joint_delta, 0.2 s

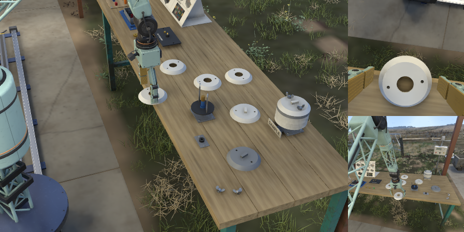R joints 42 46 119 0 14 -4, 525 -452 33, 1 -1 -100, 63 78 0, 143. Torso joints 170. Base. Camera -789 -1374 1201, 66 40 -63, 52 -85 1

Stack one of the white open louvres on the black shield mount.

R499510507491490509505
